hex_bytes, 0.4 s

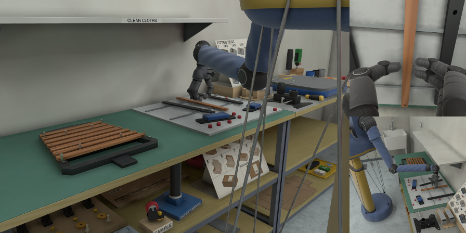R 141 395 1655, 0 100 -1, -73 0 -68, 30, tips 0 -27 158, 15 25 160, -15 26 160. Base. Camera 1199, 0 28 96, 100 0 0

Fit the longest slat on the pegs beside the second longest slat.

7BA7FA8C2800800800CE1800800800800800800800800800800800800
